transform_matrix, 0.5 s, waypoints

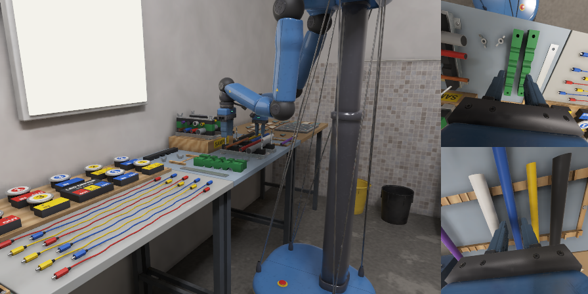R 489 -462 46, 0 0 -100, 100 1 0, 30. L 389 134 160, 0 0 -100, 0 100 0, 42. Base. Camera -359 1423 456, 51 -83 -23, -86 -52 -1
right matrix: -0.007 1.000 0.002 0.489 1.000 0.007 0.000 -0.462 0.000 0.002 -1.000 0.046; gripper: 0.030
left matrix: -1.000 0.001 0.000 0.389 0.001 1.000 0.002 0.134 0.000 0.002 -1.000 0.160; gripper: 0.042
base: 0.000 0.000 0.000

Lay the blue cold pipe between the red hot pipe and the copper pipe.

right matrix: -0.007 1.000 0.003 0.489 1.000 0.007 -0.001 -0.463 -0.001 0.003 -1.000 0.024
